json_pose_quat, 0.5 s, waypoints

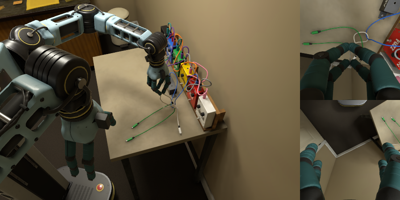R 411 -31 445, 0 0 -100, 0 100 0, 112, tips 19 -66 131, 19 66 131, -19 66 131, -19 -66 131. L 467 393 172, 7 -8 -99, 74 67 0, 0, tips 19 4 132, 19 -7 133, -19 -8 133, -19 8 133. Base. Camera 601 -224 888, -17 60 -78, 97 23 -4
{"right": {"position": [0.411, -0.031, 0.445], "rotation": [0.001, 0.000, -1.000, 0.001], "gripper": 0.112, "thumb": [0.019, -0.066, 0.131], "index": [0.019, 0.066, 0.131], "middle": [-0.019, 0.066, 0.131], "ring": [-0.019, -0.066, 0.131]}, "left": {"position": [0.467, 0.393, 0.172], "rotation": [0.051, 0.406, 0.912, -0.022], "gripper": 0.000, "thumb": [0.019, 0.004, 0.132], "index": [0.019, -0.007, 0.133], "middle": [-0.019, -0.008, 0.133], "ring": [-0.019, 0.008, 0.133]}, "base": [0.000, 0.000, 0.000]}

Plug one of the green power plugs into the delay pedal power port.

{"left": {"position": [0.459, 0.391, 0.167], "rotation": [0.051, 0.510, 0.858, -0.032], "thumb": [0.019, -0.007, 0.127], "index": [0.019, 0.011, 0.124], "middle": [-0.019, 0.012, 0.124], "ring": [-0.019, -0.011, 0.124]}}
